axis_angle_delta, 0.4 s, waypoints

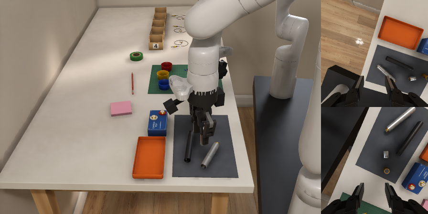R 352 -39 128, 0 0 -100, 82 57 0, 46. L 345 235 158, 0 0 -100, 44 -90 -1, 46. Camera 294 931 730, 18 -80 -58, -98 -19 -4

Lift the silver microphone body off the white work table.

right position: 0.0 0.0 0.0
left position: -0.6 -1.8 -1.8; rotation: -0.01 0.00 -1.00 25.6
